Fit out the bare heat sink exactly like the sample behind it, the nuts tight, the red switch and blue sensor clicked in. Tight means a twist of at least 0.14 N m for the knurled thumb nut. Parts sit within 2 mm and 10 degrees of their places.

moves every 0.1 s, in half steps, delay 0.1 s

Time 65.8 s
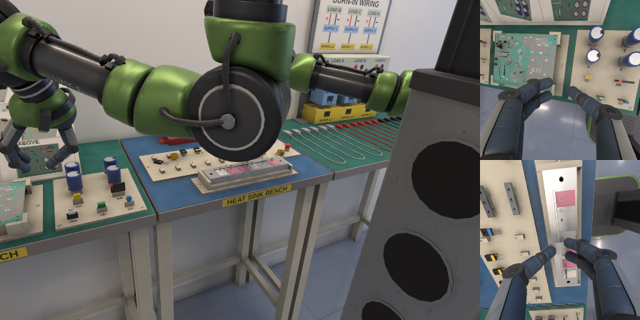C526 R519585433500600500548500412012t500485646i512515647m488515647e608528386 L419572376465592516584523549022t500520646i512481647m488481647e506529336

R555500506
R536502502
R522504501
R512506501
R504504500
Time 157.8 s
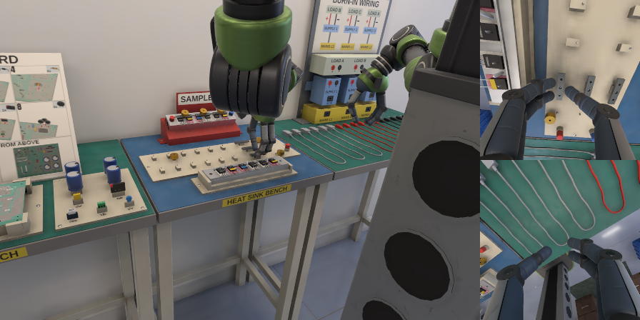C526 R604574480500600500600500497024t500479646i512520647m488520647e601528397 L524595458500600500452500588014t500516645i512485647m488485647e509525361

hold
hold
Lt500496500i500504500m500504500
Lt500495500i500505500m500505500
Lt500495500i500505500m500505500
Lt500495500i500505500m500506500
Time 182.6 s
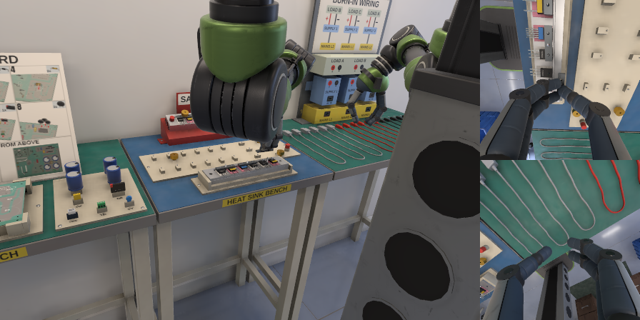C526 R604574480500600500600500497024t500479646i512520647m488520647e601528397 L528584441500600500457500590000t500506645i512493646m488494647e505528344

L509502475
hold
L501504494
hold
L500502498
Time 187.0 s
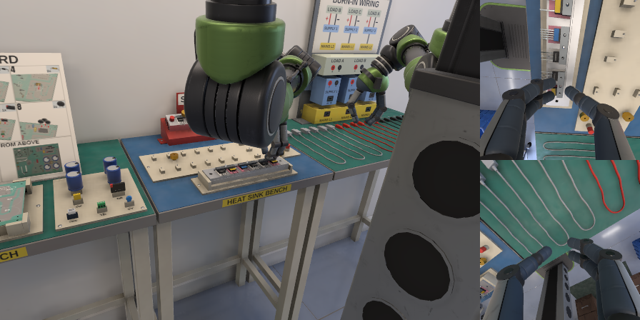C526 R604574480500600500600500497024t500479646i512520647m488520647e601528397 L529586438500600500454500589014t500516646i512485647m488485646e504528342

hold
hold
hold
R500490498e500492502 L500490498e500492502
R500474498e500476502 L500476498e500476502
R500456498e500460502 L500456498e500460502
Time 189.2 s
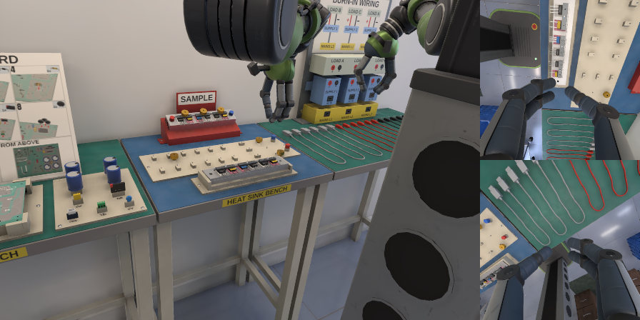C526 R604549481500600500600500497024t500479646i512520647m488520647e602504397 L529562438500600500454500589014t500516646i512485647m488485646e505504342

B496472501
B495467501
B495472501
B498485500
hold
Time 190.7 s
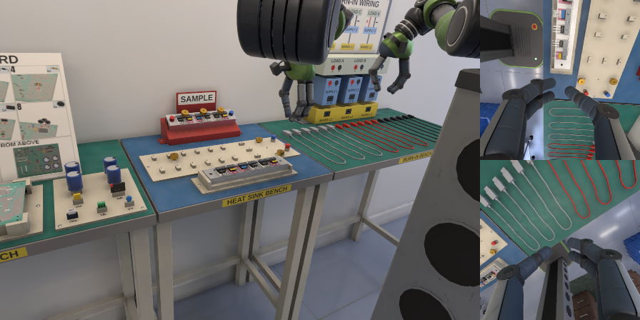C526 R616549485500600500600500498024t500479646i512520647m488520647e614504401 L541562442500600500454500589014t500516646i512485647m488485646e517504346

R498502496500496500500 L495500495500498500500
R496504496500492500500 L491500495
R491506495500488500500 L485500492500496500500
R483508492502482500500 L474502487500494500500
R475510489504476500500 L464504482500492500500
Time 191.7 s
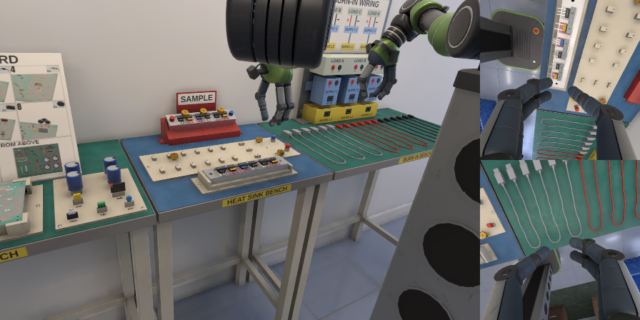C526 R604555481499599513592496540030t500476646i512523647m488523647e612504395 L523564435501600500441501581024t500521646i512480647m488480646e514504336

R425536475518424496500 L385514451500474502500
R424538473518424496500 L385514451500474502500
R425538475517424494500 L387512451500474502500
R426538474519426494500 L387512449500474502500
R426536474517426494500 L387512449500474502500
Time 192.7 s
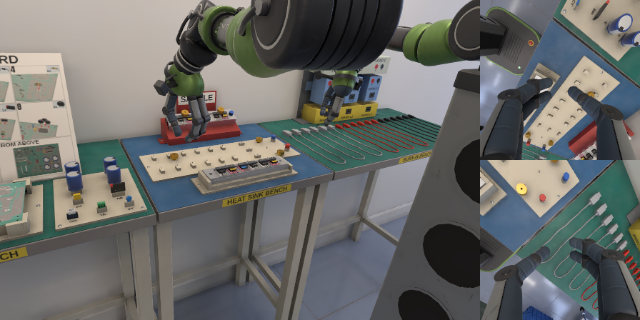C526 R570573472486595527502473596030t500476646i512523647m488523647e612504395 L472570414501600501414501551024t500521646i512480647m488480646e521503327

R427542476498426482500 L387514451500474502500
R425542479494426481500 L385512451498474502500
R425542479494426481500 L390510453498474502500
R427540478494428483500 L405510459498478502500
R431538478492430483500 L426508468500482502500
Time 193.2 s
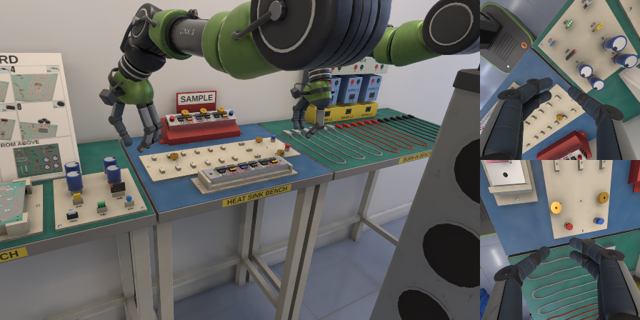C526 R554582467487598516447480582030t500476646i512523647m488523647e603503406 L449573405501600500406501534024t500521646i512480647m488480646e521504334

R437534481488438481500 L449504478500488502500
R446530484486446480500 L468502484
R456524489484458482500
R469520490486468484500
R481516494491480489500
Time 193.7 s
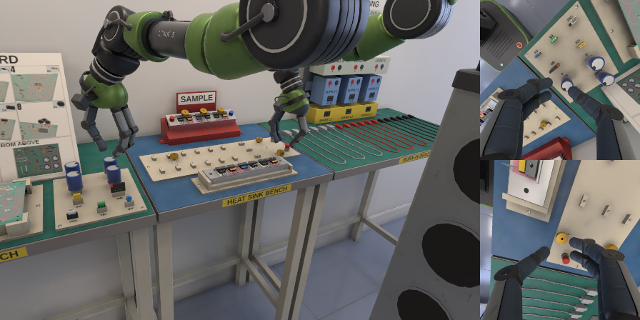C526 R543589464498600502418497557030t500476646i512523647m488523647e587498418 L441574402501600501404500529024t500521646i512480647m488480646e520504337

R491512495495488495500
R498508498
R502506498
hold
hold
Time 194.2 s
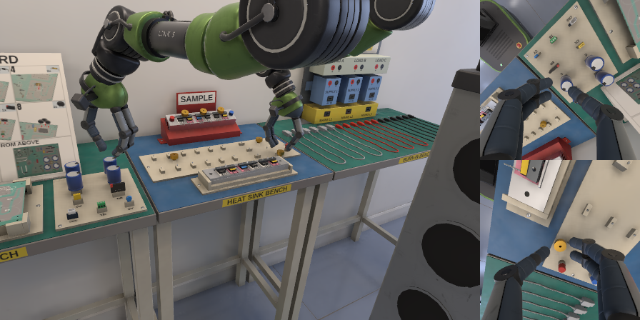C526 R541591464500600500415500552030t500476646i512523647m488523647e583496421 L441573402500600501404500529024t500521646i512480647m488480646e520504337

hold
L500498500500498500500
hold
R502500498
hold
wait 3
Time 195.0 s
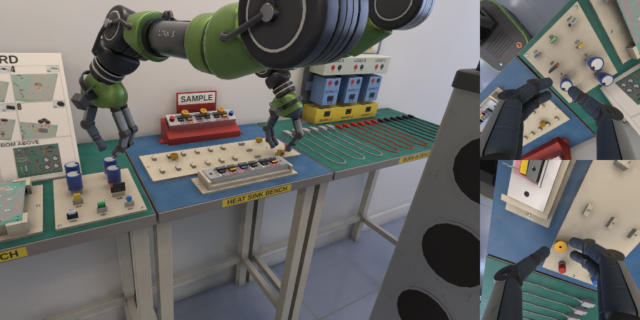C526 R541592464500600500415500552030t500476646i512523647m488523647e583496421 L441573402500600500404500528024t500521646i512480647m488480646e519504337

hold
R504498502 L504498500
L506500499
hold
R504500500
L502498500
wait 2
R502506498
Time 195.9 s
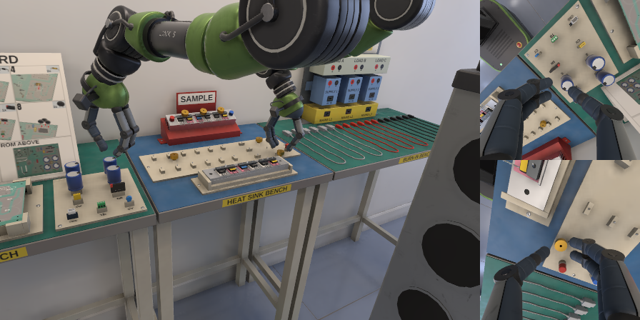C526 R542592464500600500415500552030t500476646i512523647m488523647e583496421 L441574402500600500404500528024t500521646i512480647m488480646e519504337

R502512498
R502518498
R502520498
R502520498
R502514500
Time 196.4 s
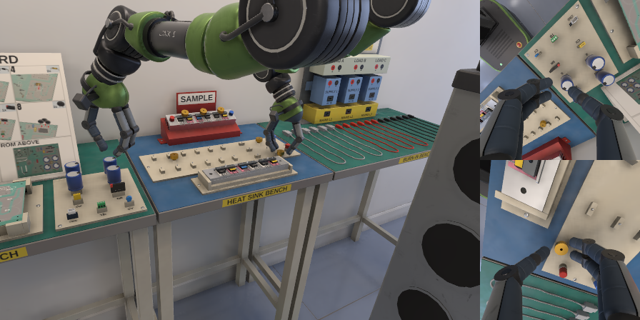C526 R542596464500600500415500552030t500476646i512523647m488523647e581494423 L441573402500600500404500528024t500521646i512480647m488480646e519504337

R502508500
hold
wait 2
R502498498t500506500i500494500m500494500
hold
Rm500494500
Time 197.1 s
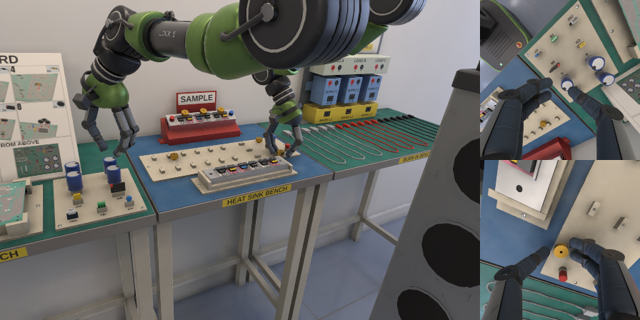C526 R542597464500600500415500552025t500478646i512521647m488520647e580494424 L441573402500600500404500528024t500521646i512480647m488480646e520504337

Rt500506500i500494500m500494500
Rt500506500i500494500m500494500
Rt500506500i500494500m500494500
Rt500500499i500494499m500499499
Rt500504498i500497499m500496498
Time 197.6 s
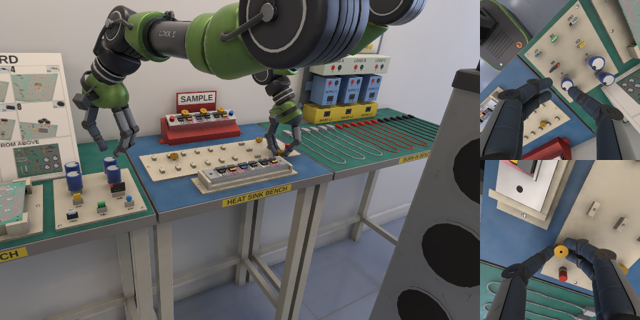C526 R542597464500600500415500552013t500484646i512514647m488515648e580494424 L441573402500600500404500528024t500521646i512480647m488480646e519504337

Rt500507497i500496498m500493497
Rt500510496i500495497
Rt500508497i500496498m500494498
Rt500507498
Ri500495498
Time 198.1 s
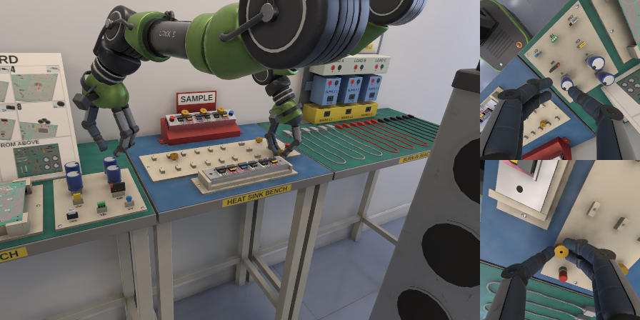C526 R542597464500600500415500552011t500485645i512513647m488514647e580494424 L441574402500600500404500528024t500521646i512480647m488480646e519504337

hold
hold
hold
R502496500
R502492500
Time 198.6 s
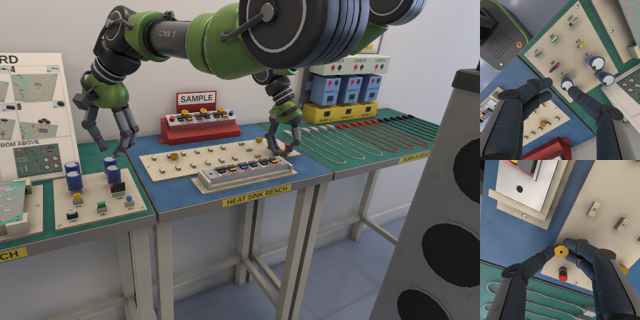C526 R542597464500600500415500552012t500485646i512513647m488514647e580494424 L441574402500600500404500528024t500521646i512480647m488480646e519504337

R502490498
R502484498
R502480498
R500470498500496500500
R497464494500488500500
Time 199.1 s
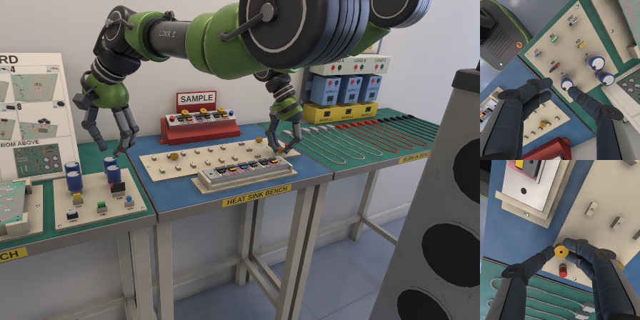C526 R542593464500600500414500552012t500485646i512513647m488514647e582495422 L441574402500600500404500528024t500521646i512480647m488480646e520504337

R488464485500468500500
R479466474500446500500
R470470465500424500500
R465474460500412500500
R461480456500404500500
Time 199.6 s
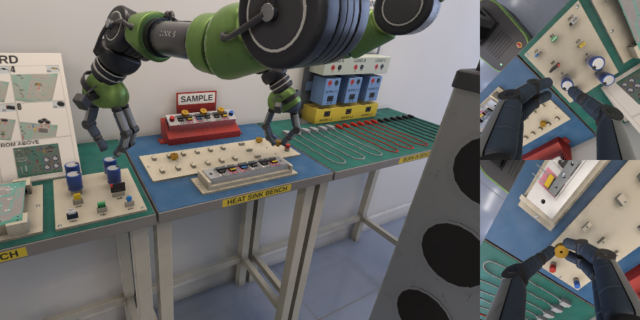C526 R537586459500600500401500513012t500485646i512513647m488514647e584498414 L441574402500600500404500528024t500521646i512480647m488480646e519504337

R459486457500402500500
R459492457500402502500t500508497i500494498m500493497
R461496456500402502500t500509497m500492497
R461496456500400502500
R461496456500400500500
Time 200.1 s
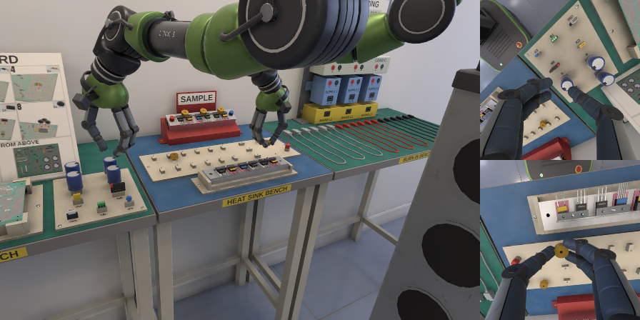C526 R527585449500600499418499442011t500485645i512513647m488514647e587500405 L441574402500600500404500528024t500521646i512480647m488480646e519504337

R459496457502400500500i500493497
R459498457500402500500
R459498457500402502500
R461498456500400502500
R461498456500400502500
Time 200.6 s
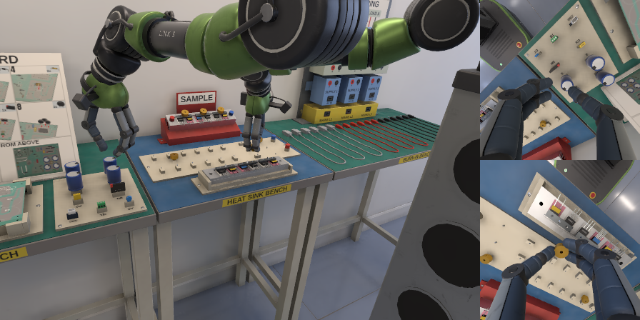C526 R518584440501600499480500402011t500485646i512513646m488514647e593502400 L441574402500600500404500528024t500521646i512480647m488480646e519504337

R463498456500400502500
R461498456500402502500
R461498456500402502500
R461496456498402502500
R461496458498406502500
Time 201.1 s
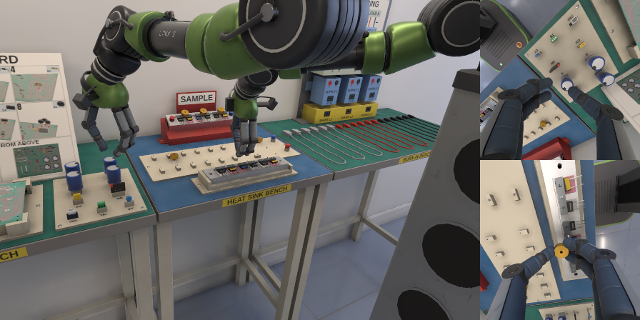C526 R508584431501600500552499415011t500485646i512513646m488514647e598503397 L441574402500600500404500528024t500521646i512480647m488480646e519504337

R466498464498414502500
R468498468500424502500
R475498473498438502500
R479498478498450502500
R488500485498466502500
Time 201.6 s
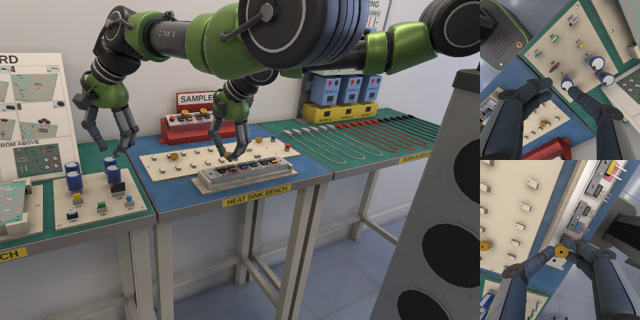C526 R501584424501600500589500455011t500485646i512513646m488514647e598503397 L441574402500600500404500528024t500521646i512480647m488480646e519504337

R495502491500480500500
R500504496500490500500
R502504498
hold
R502502500
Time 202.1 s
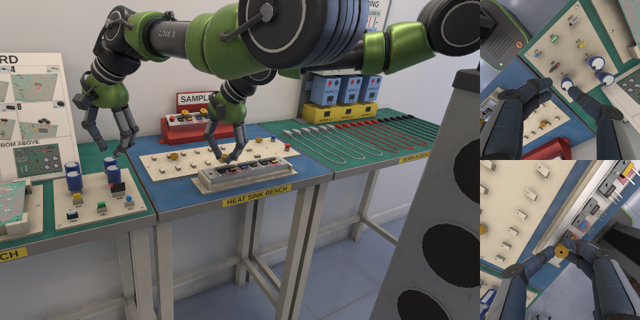C526 R500584423501600500593500464011t500485646i512513646m488514647e597503398 L441574402500600500404500528024t500521646i512480647m488480646e519504337

hold
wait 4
R504500498
R506502499
R506506499
R506508499
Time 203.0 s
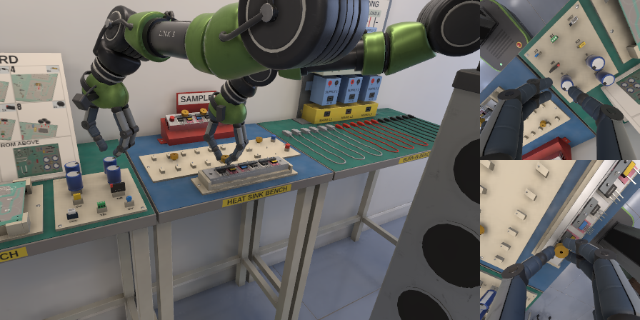C526 R501585423500600500593500464011t500485646i512513646m488514647e597503398 L441574402500600500404500528024t500521646i512480647m488480646e519504337

R504508500
R502508500
R502504500
hold
Rt500509496i500494498
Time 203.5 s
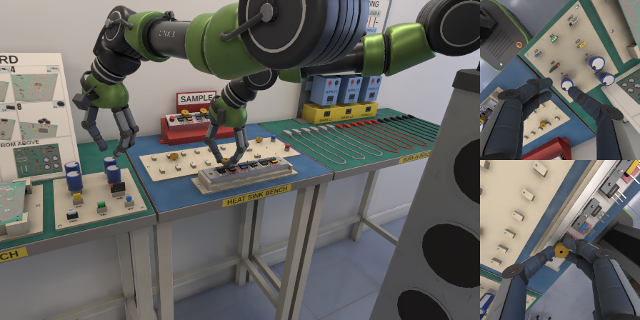C526 R501587423501600500593500464011t500485645i512513646m488514647e597503398 L441574402500600500404500528024t500521646i512480647m488480646e519504337

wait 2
R502498500500520500500t500508497i500495498m500493498
R502500500500542500500t500507498m500494498
R504500498500572500500i500496499
R504500500500594500500t500506498m500494498
R504500500500610500500i500497499m500495498
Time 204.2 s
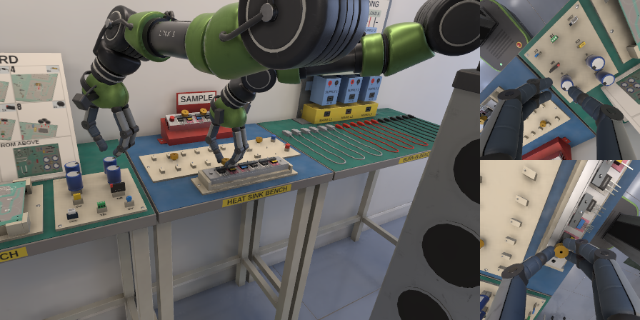C526 R501587423501600499580499439011t500485646i512513646m488514647e594503397 L441573402500600500404500528024t500521646i512480647m488480646e519504337

R504500500502622500500t500506498
R504500500502628500500
R504500500502630500500
R504500500502630500500m500496499
R504498500500630498500
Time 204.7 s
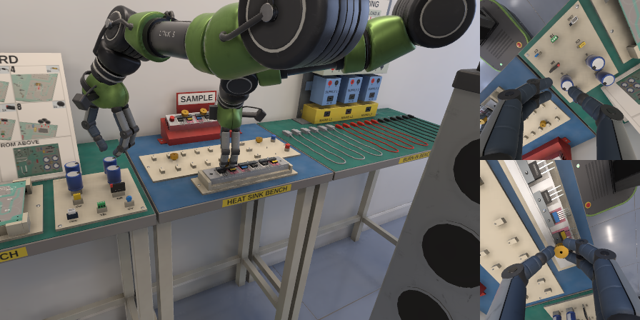C526 R502587424500600499500499400012t500485645i512513647m488514647e580499398 L441574402500600500404500528024t500521646i512480647m488480646e519504337

R504498498500630498500t500505498
R504498498500630498500
R504498498500630498500
R504498498498630498500
R504498498498630498500
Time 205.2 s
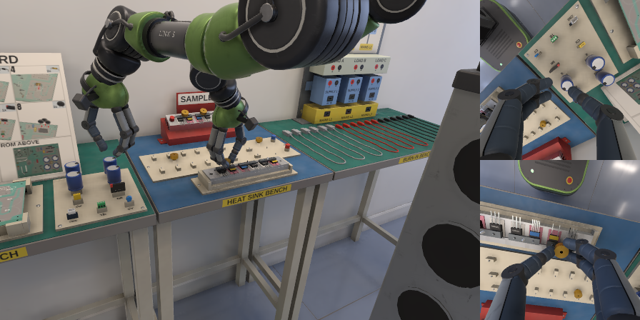C526 R502587423499600500418499443012t500485645i512513646m488514647e562489402 L441574402500600500404500528024t500521646i512480647m488480646e519504337

R504498496498630498500
R504498496498632500500
R502498496498632500500
R502500496498632500500
R502500496496630500500
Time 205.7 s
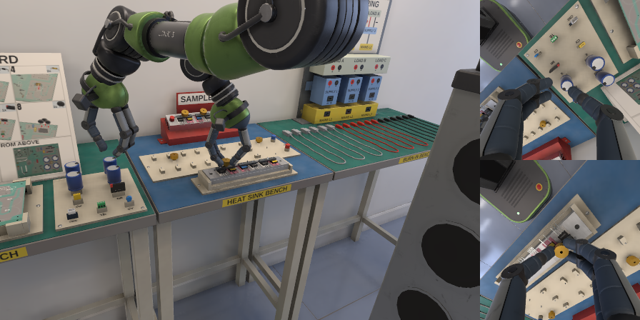C526 R502587423500600501407499537012t500485645i512513646m488514647e556485410 L441574402500600500404500528024t500521646i512480647m488480646e519504337

R502500498496630502500
R502498498498630502500
R500498498498630502500
R500500498498630502500
R500500498498630502500
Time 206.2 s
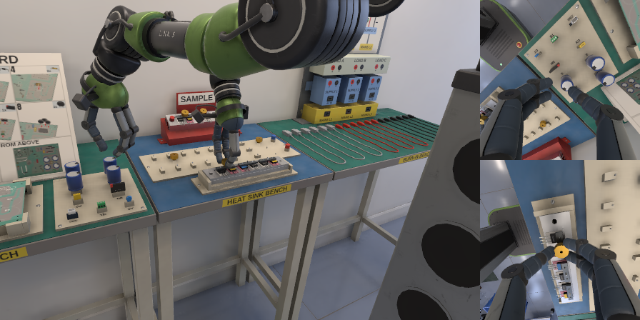C526 R501587423501600502477499597012t500485645i512513646m488514647e571493410 L441574402500600500404500528024t500521646i512480647m488480646e519504337

R500500498498632504500
R500498500498632504500
R500500500500632504500
R500500500500630502500
R502500500500630504500
